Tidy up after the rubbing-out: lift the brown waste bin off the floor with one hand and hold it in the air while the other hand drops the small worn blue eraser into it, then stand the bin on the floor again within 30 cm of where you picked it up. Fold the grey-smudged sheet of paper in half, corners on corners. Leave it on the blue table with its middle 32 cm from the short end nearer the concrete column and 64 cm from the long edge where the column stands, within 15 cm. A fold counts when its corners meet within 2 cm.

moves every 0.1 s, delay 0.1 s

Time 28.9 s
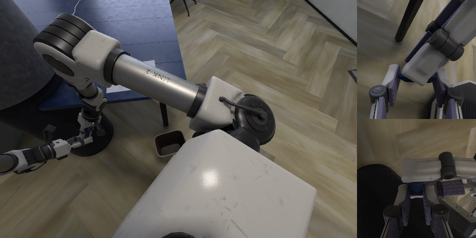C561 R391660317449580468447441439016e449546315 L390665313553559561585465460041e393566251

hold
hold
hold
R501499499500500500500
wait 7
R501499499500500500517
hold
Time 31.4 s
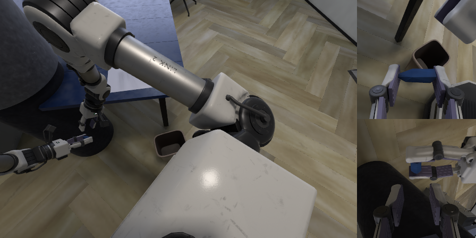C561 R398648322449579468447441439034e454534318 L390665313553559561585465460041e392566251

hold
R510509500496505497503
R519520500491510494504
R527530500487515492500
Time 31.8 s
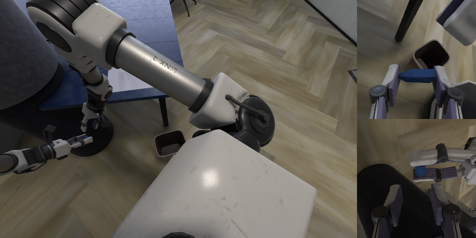C561 R401651322450580467442440444038e454535319 L390665313553559561585465460041e393566251

R531535501486517491503
R534538501485519490500
R535540500485520489500
R535541500486521489500
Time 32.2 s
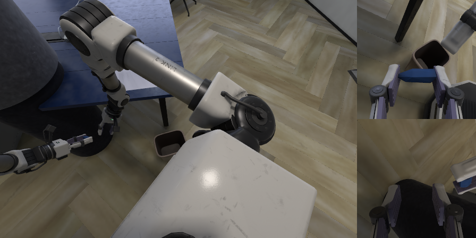C561 R414667322451579462423441476041e455546329 L390665313553559561585465460041e393566251

R535540500487520489505
R536540500487520489500
R535540501488520489500
R535540501489520489500
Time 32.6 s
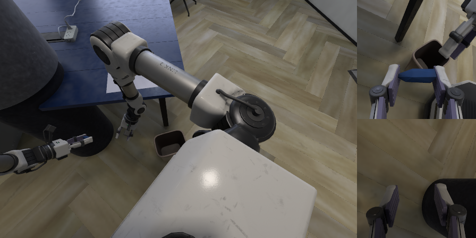C561 R429685323452579460413453512046e459561339 L390665313553559561585465460041e392566251

R535540500490520489505 L502501500501500501500
R535540500491519490500 L506512503502500503500
R535540501492519490500 L511525506503499504500
R535540501493519490500 L516536508504499506500
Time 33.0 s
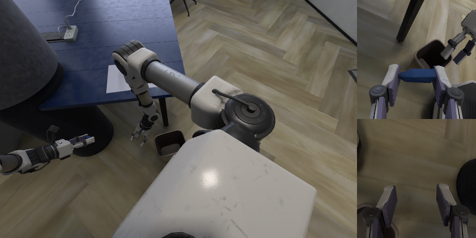C561 R443703323453580462415471544051e464579346 L391668314552559562586468459041e393567252

R534540501494518490505 L520543508505498509500
R534540501495517491500 L524546506504498510500
R535540501496517491500 L526547504503498510500
R535539501497517492500 L529547502502499510500
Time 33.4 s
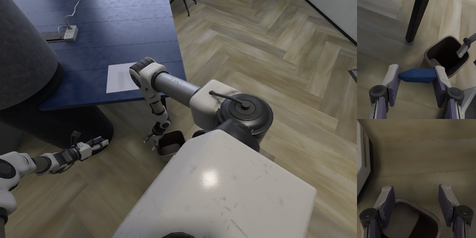C561 R458721324455583466427488568056e471596349 L400687317543561566589481459041e398581255

R534539501498516493505 L530546499500499509500
R535540501498516493500 L532545495499500509500
R534540501499515493500 L534543493499500509500
R534540501500514494500 L534540492498500508500
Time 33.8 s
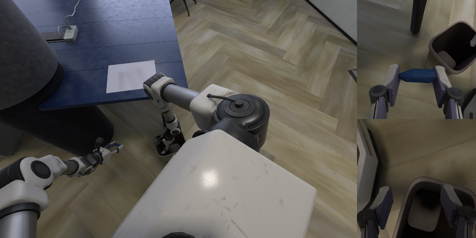C561 R473739325457586473445499584060e480613347 L413707317535566567591493459041e405595257

R534539502501514495500 L532535491497501507500
R533537501501513496500 L528529490497501505500
R530534501502511497500 L523521491497501504500
R525529501502509498500 L513511494
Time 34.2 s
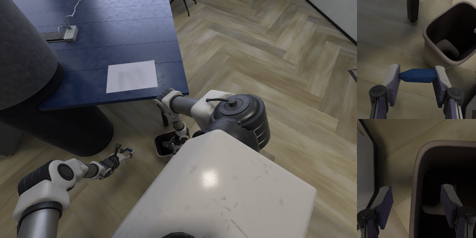C561 R487756326458589481462502593060e490630342 L426722314530571563591499458041e413607258

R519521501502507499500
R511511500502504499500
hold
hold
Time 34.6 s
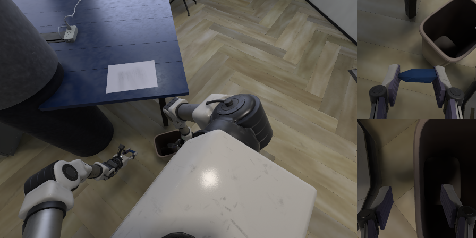C561 R494764326458590486470501595061e498639337 L428724313529573562591500458041e415608259

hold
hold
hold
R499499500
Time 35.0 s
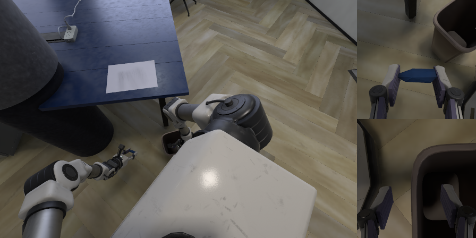C561 R494764326458590486470501595061e498639337 L428724313529572562591500458041e415608259

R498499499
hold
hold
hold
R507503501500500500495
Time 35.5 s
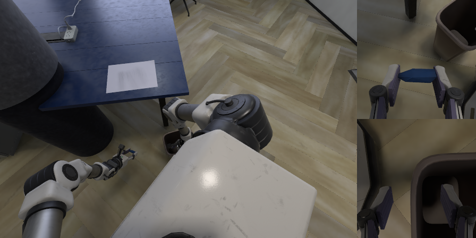C561 R494764326458590486470501595061e498639336 L428724313529572562591500458041e415608259

R514506502500500500487
R520509502
R522512503501500500493
R523516503501500500500
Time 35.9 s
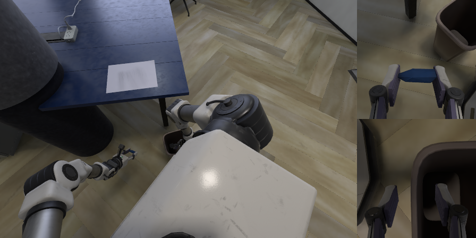C561 R499766327458590486470501595047e502641336 L428724313529572562591500458041e415608259

R521517503
R517518502
R512518501
R506516500500500500500
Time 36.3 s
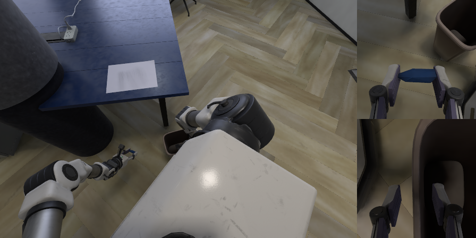C561 R507774328458590486470501595040e513649330 L428724313529572562591500458041e415608259

R503513500
R501507500
hold
hold
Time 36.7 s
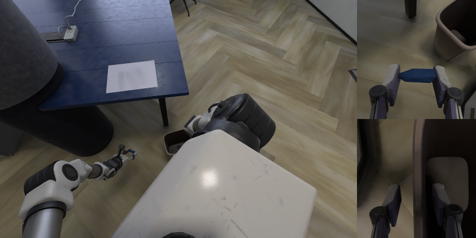C561 R509780329458590486469501595040e522655322 L428724313529572562591500458041e415608259

R500499500501500500460
hold
hold
hold
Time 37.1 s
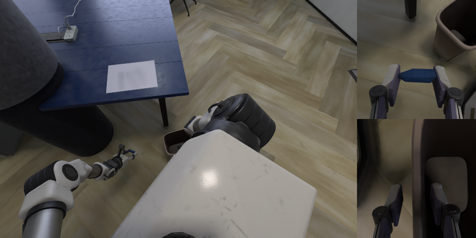C561 R509780329458590486470500595027e522655322 L428724313529572562591500458041e415609259

hold
hold
R500499498
hold
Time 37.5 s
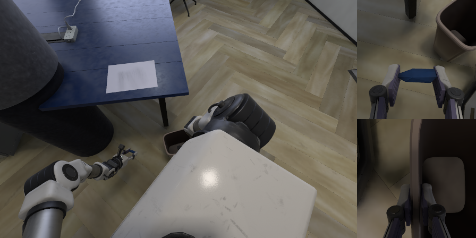C561 R509780329458590488469498595011e522655322 L428724313529572563591500458041e415609259

hold
hold
R500491499498500499500
R500483499499500500500
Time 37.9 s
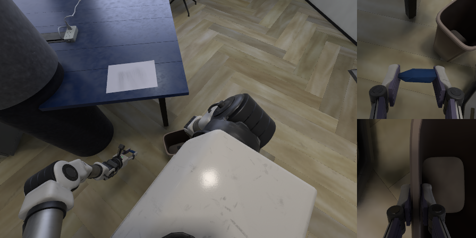C561 R509780329457590488470498595010e522655322 L428724313529572562591500458041e415609259

R498474498501500500500
R495468498503500501500
R487464496505500502500
R478463492504500502500
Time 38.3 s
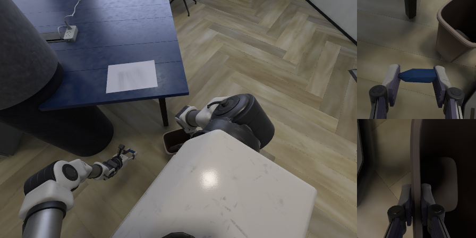C561 R508770328457590491470495595009e510646333 L428724313529572562591500458041e415608258

R465469487502496501500
R455478482500493501500
R448485481500493501500
R447488480501494502500
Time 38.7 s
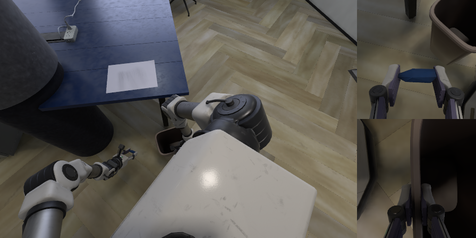C561 R495758323457590492466492594009e494635338 L428724313529572562591500458041e415608258

R448490480501494502500
R448490480501495501500
R447490480501495501500
R449490480501494502500 L501501500
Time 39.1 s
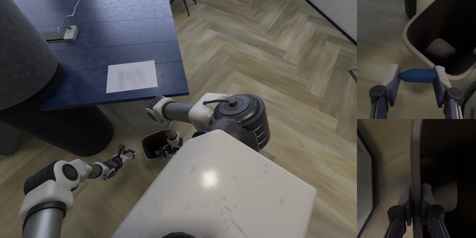C561 R472754315458590489459492591009e479629331 L428724313529572562591500458041e415608259

R451490481501495502500 L502509502
R454490482501496501500 L503519504
R461492485501496501500 L503528506
R470493489501496502500 L504531508
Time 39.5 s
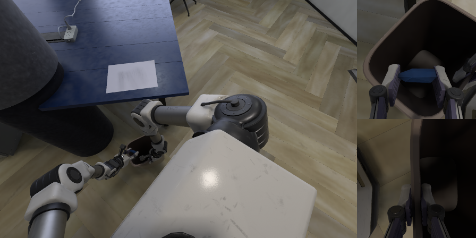C561 R451751306459590486452492588009e468624322 L429728315530572562590499457041e417614256

R484495493 L504528507
L502521505
L501512502
hold
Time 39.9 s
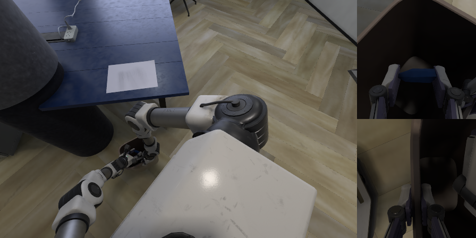C561 R443749303458590484449492586009e465622319 L430740318530573562590499457041e427632247

L500499499
R500499500502500501500
hold
hold
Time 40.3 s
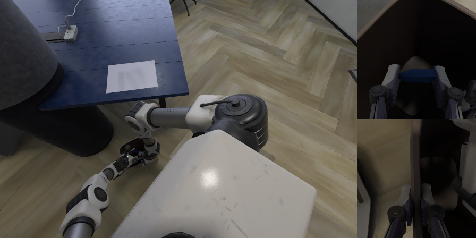C561 R443749303458589485450491586009e465623319 L430742318529572562591500458041e429635245

hold
hold
L501497498
hold
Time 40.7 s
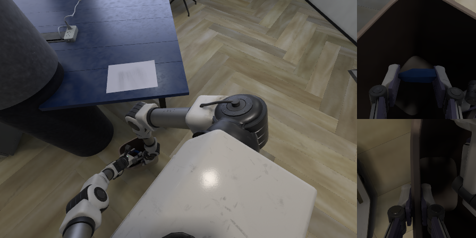C561 R443750303458589485450491586009e465623319 L430742318529572562591500458041e429635245

L501497498
hold
hold
hold
